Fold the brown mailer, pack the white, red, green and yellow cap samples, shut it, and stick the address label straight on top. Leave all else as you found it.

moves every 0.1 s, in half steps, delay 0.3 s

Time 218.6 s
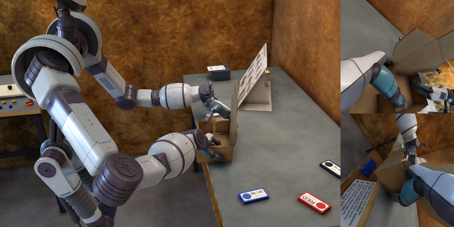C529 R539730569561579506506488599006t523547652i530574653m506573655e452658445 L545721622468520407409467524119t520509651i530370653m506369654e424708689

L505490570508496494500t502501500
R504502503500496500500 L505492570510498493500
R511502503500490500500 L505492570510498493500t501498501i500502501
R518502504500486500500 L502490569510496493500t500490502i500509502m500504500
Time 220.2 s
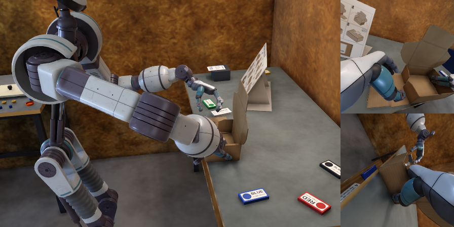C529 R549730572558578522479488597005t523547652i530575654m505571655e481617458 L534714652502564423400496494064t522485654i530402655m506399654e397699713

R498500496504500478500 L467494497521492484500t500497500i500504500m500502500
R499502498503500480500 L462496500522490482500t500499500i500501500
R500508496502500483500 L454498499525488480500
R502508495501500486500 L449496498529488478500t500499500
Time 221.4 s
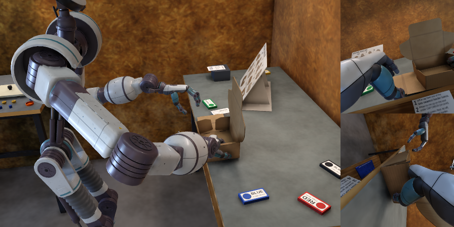C529 R548729571571567524477489597005t523548652i530575654m506572655e464643447 L511714655550582472414548486055t522481654i530405655m506405654e353707695

L481526508527496479500
L488522507522498482500
L491514505516498487500
L497508504
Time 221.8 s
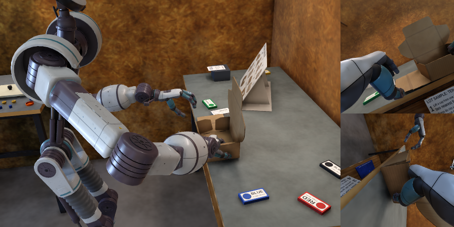C529 R548729571571567524477489597005t523548652i530575654m506572655e464643447 L507718658565575490424565497055t522481654i530405655m506405654e342708684

hold
L503502501500500500500
hold
hold
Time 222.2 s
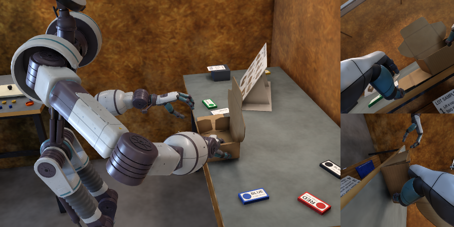C529 R548729571571567524477489597005t523548652i530575654m506572655e464643447 L506720659571571498429571502055t522481654i530405655m506405654e336709676

R504514498
R504520498
R504526498t499505499i500499500 L502500499
R504530495t500505498i500497499m500494497
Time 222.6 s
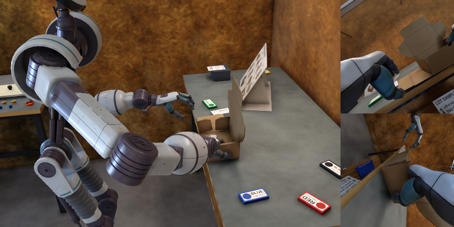C529 R548729571571567524477489597005t523548652i530575654m506572655e464643447 L506721659571571498429571502055t522481654i530405655m506405654e336709676

R503534496
R503538496
R503540496
R502540495
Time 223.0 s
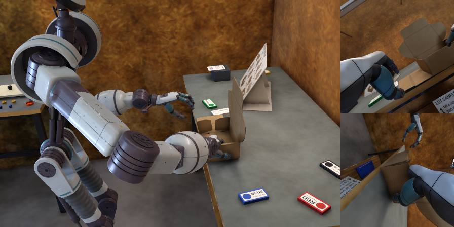C529 R548729572570568524478488597005t522548652i530575654m505572655e465642448 L506721659571571498429571502055t522481654i530405655m506405654e336709676

R501540497
hold
hold
hold
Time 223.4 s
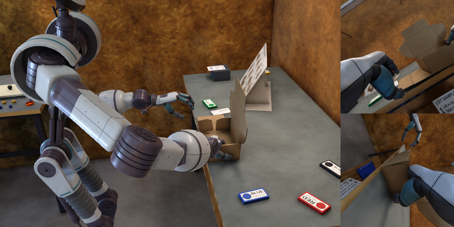C529 R548730571568570523479488597005t522548652i530574654m505572655e468639449 L505721659571571497429571502055t522481654i530405655m506405654e336709676

hold
R500524500499498485500t500507498i500496499
R500512500500498491500t501512496i499493498m501492497
R502502504501498493500t501513496
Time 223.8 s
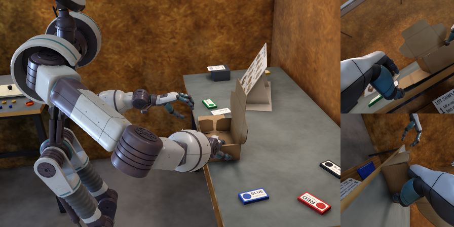C529 R549731571567570523479488597005t522548652i530574654m505572655e468639449 L505721659571571497429571502055t522481654i530405655m506405654e336709676

R501494506502498495500
R497494504502496495500
R496494488502492495500t501512496i500494498
R496500480502488495500t502513496i500493498m500491496
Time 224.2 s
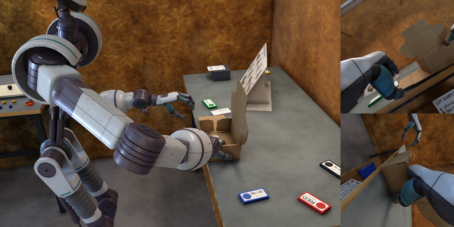C529 R548731571565572523480488597004t522548652i529574654m506572656e470636450 L506721659570571497429571502055t522481654i530405655m506405654e336709676

R499500473500488496500 L500504500
R497504477499488498500 L499504489500502500500
R496502480500490500500 L500504478500506500500
R497502486 L500502478
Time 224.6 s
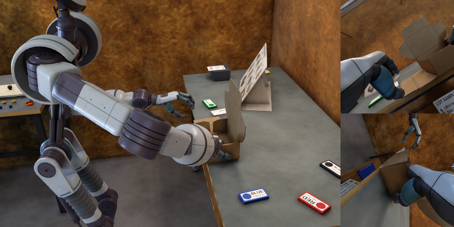C529 R548729570566570527474488596004t522548652i529573654m505572656e474626452 L506720659571571498429571502055t522481654i530405655m506405654e336709676

hold
hold
R500502500499498503500
L500502500
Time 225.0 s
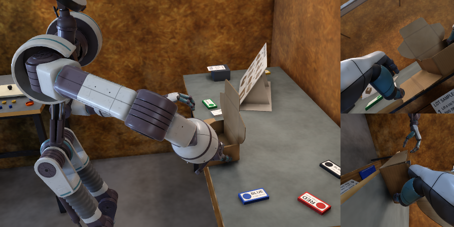C529 R547729566565569531468488594004t521548652i529573654m505572656e479615456 L506720656571571496430571504055t522481654i530405655m506405654e337709677

R501500502501500502500
hold
hold
hold
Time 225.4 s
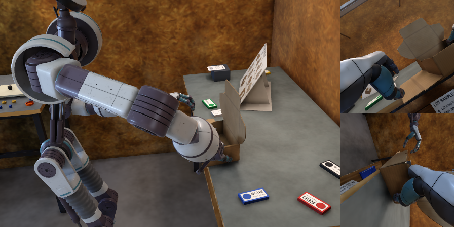C529 R547729566564570531468488594004t521548652i529573654m505572656e481613457 L506720656571571496430571504055t522481654i530405655m506405654e337709677

R497502499
L496504500
R496502500
hold
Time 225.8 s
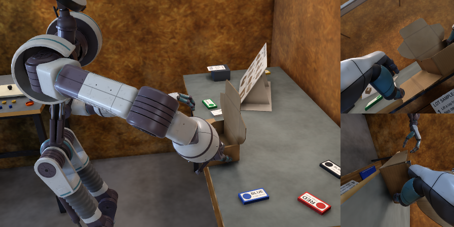C529 R547729566564570531468488594004t521548652i529573654m505572656e481613457 L506720656571571496430571504055t522481654i530405655m506405654e337709677

hold
hold
R500504500t502517493i500492496m501490495
R501510502496498500500t503527488i500485494m501486493
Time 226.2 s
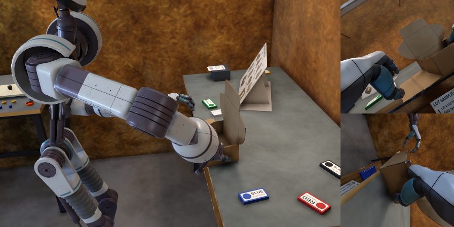C529 R547730566564570531468488594004t521548652i529573654m505572656e480613457 L506721656571571496430571504055t522481654i530405655m506405654e336709676

R501518502492498497500t503528487i500484493
R501520502492500497500t503528488i500483494m502485493
R499522498
R499520498 L500502500
R497516499
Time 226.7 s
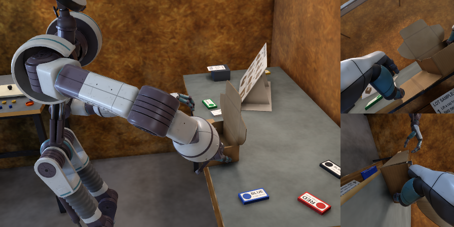C529 R547730567564571529467490594003t522549652i530573653m505572655e481613458 L506721655571571496430571504055t522481654i530405655m506405654e337709676

L502500499
hold
hold
hold
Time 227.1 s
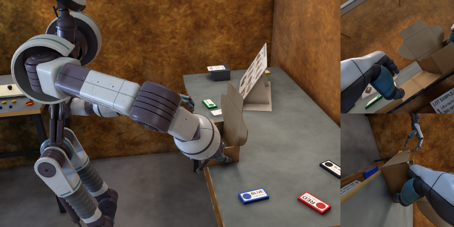C529 R547731567563573528468491594003t522549652i530573654m506572656e483611460 L505721656571571496429571504055t522481654i530405655m506405654e336708676

L498502488494500506500t500496500i500504500m500503500
L492506472484498513500t500497500i500502500m500501500
L487510459476498519500t500492499i500506499m500503500
L485512451474496523500t500498500i500502500m500502500
L486514448472496524500t500497500i500503500m500501500
